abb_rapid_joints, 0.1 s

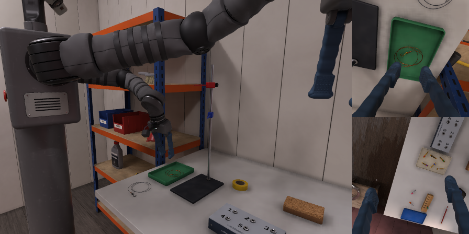R joints 101 31 67 67 33 142 79, 300 -770 420, 0 0 -100, 82 57 0, 124. L joints 85 -9 -106 90 -142 99 -95, 445 -150 117, 30 7 -95, -21 98 0, 36. Camera -47 -851 438, 60 78 -18, 79 -61 0
T_ROB_R: MoveAbsJ [101.2,31.5,66.6,67.3,32.5,141.7,78.7], vmax, fine, tool0;
T_ROB_R: g_MoveTo 124.0;
T_ROB_L: MoveAbsJ [84.9,-9.0,-106.2,89.6,-141.9,98.6,-94.7], vmax, fine, tool0;
T_ROB_L: g_MoveTo 36.0;

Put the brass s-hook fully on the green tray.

Stop;
